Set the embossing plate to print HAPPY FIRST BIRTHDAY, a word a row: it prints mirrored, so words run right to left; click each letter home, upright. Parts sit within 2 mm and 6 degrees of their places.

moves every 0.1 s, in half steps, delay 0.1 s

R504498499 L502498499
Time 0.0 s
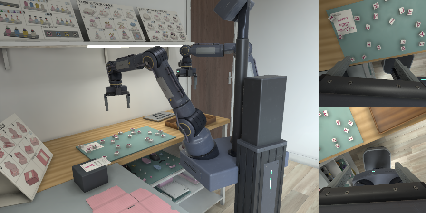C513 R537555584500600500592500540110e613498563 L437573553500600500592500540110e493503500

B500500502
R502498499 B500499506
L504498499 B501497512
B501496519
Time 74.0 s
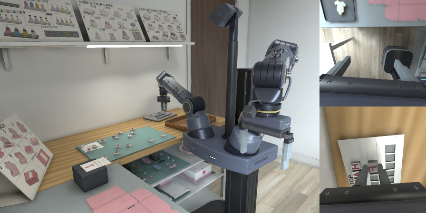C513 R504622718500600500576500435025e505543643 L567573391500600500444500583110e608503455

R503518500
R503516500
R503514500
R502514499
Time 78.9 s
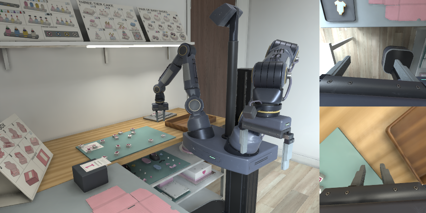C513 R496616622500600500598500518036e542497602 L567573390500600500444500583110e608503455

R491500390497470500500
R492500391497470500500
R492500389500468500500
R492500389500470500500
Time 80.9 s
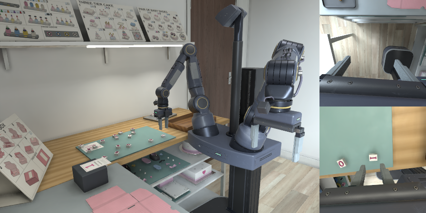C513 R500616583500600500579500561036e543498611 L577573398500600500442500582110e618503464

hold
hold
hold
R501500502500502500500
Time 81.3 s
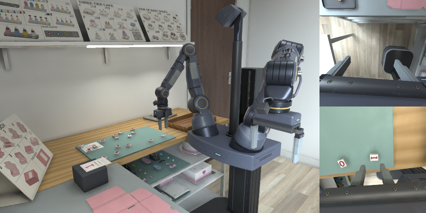C513 R500615583500600500579500561036e543498611 L578573398500600500442500582110e619503464

hold
R501500502500502500500
hold
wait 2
B498500500
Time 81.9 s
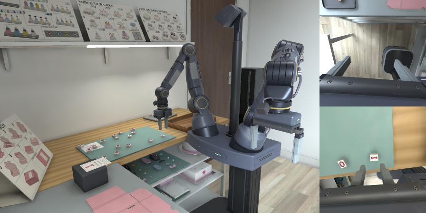C513 R500616583500600500580500560036e543498611 L578573398500600500442500582110e619503464

B495500501
hold
hold
hold
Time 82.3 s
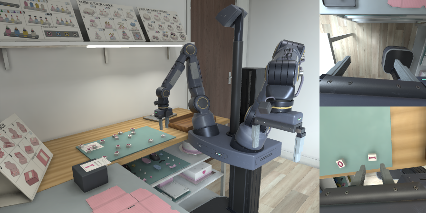C513 R501615584500600500580500560036e544498612 L579573399500600500442500582110e620503465

R495514504
R495528509
R494536512
R493532511
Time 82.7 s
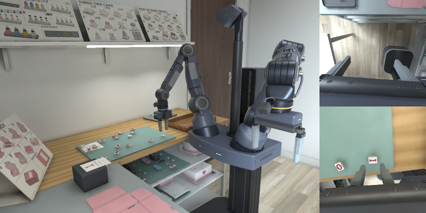C513 R500620585500600500580500560036e538499610 L579573399500600500442500582110e620503465

R495520507
R498508504
hold
hold
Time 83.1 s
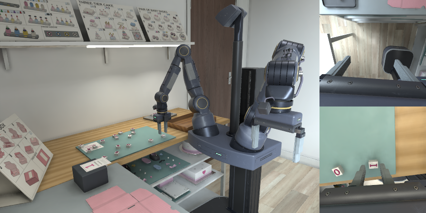C513 R499623586500600500580500560036e535499609 L579573399500600500442500582110e620503465

hold
R501508502500502500500 L501498502
R503520500500504500500
R503526500
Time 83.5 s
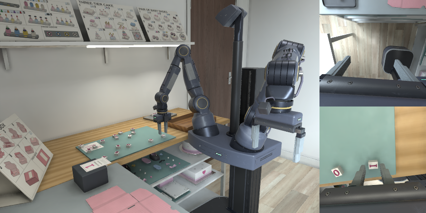C513 R499625586500600500581500559036e533500609 L579573399500600500442500582110e620503465

R501524502
R503514503
hold
hold
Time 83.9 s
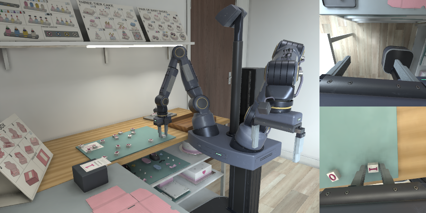C513 R499629586500600500581500559036e529501607 L579573399500600500442500582110e620503465

R500498500500500500464
hold
hold
hold
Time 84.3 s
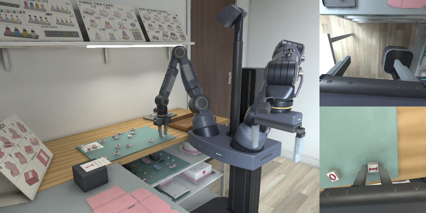C513 R499628585500600500581500559025e529501607 L579573399500600500442500582110e620503465

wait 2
R501496502
R501478502
R501458507
R500440528498508501500
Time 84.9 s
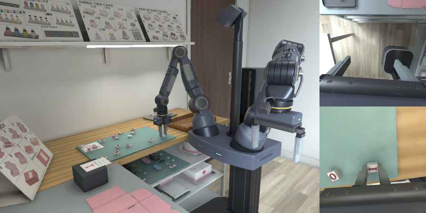C513 R499626586500600500581500559025e534499609 L579573399500600500442500582110e620503465

R501436556500516500500
R503456586500526500500
R502486601500530500500
R500498611500532500500
